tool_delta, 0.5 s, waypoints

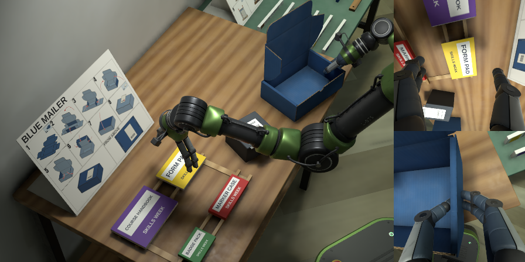R 459 1391 1460, -41 86 29, 71 11 69, 4, tips 0 -11 144, 12 9 146, -12 9 146. L -67 1314 1033, 0 100 1, -69 0 72, 126, tips 0 74 146, 12 -72 147, -12 -72 147. Base. Camera 1444, 0 76 65, 100 0 0

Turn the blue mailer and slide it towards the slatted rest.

R510399518477506540496t500522488i500482492m500481491 L609468514500501480500t500501500i500497500m500498500 B500500500
